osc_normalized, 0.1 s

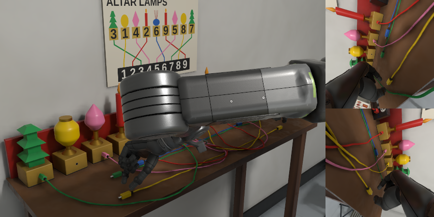R 429 -348 43, -2 -64 -77, 100 -4 0, 9, tips 15 30 124, 15 64 125, 7 44 74, -10 40 66, -22 39 59. L 450 376 44, 2 65 -76, -100 3 0, 9, tips 15 -30 124, 15 -64 125, 6 -43 74, -10 -40 66, -22 -39 59. Base. Camera -154 809 469, 70 -64 -30, -68 -74 -1

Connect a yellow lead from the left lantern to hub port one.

[0.007, 0.005, -0.006, 0.000, 0.000, 0.000, 0.82, 0.000, 0.000, 0.000, 0.000, 0.000, 0.000, 0.000, 0.000, 0.000, 0.000, 0.000, 0.000, 0.000, 0.000, 0.000, 0.003, 0.001, -0.006, 0.000, 0.000, 0.000, 0.82, 0.000, 0.000, 0.000, 0.000, 0.000, 0.000, 0.000, 0.000, 0.000, 0.000, 0.000, 0.000, 0.000, 0.000, 0.000, 0.000, 0.000, 0.000]
